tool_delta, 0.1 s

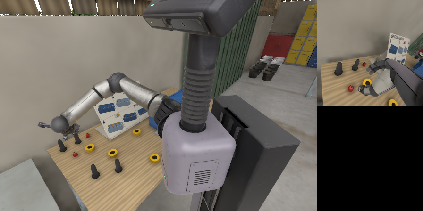R -470 541 618, -39 92 7, 16 -1 99, 40, tips 12 13 105, 20 65 106, 6 66 106, -8 34 56. Base. Camera 713, 0 50 86, 100 0 0

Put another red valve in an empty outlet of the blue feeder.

R483508557499506502501t500500500i500499500m500500500r500500500 B500500500
